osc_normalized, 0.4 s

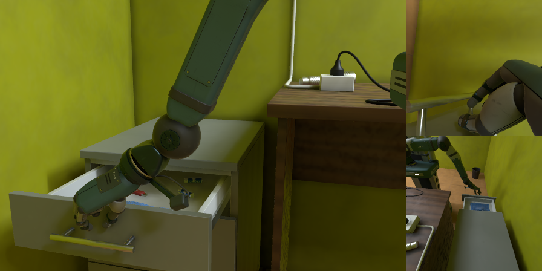R 44 674 58, 44 38 -81, -65 76 1, 6, tips 15 32 124, 15 62 126, 6 43 74. Camera -507 321 361, 94 26 -22, 27 -96 0

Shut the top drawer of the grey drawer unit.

[0.081, 0.011, -0.008, 0.000, -0.005, -0.032, 0.88, 0.000, 0.000, 0.000, 0.000, 0.000, 0.000, 0.000, 0.000, 0.000]
